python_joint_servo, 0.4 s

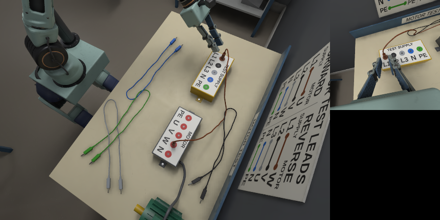R joints -69 26 -26 101 -37 32 75, 537 362 123, 66 0 -75, 0 -100 1, 24. Torso joints 233. Base. Camera 631 -142 700, -21 28 -94, 86 50 -5
arm.servo_j([-1.205, 0.453, -0.460, 1.757, -0.642, 0.554, 1.311])
arm.gripper.move(0.024)
torso.move(0.233)
base.move(0.000, 0.000, 0.000)

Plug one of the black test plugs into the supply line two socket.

arm.servo_j([-1.156, 0.387, -0.417, 1.709, -0.647, 0.760, 1.039])
arm.gripper.move(0.031)
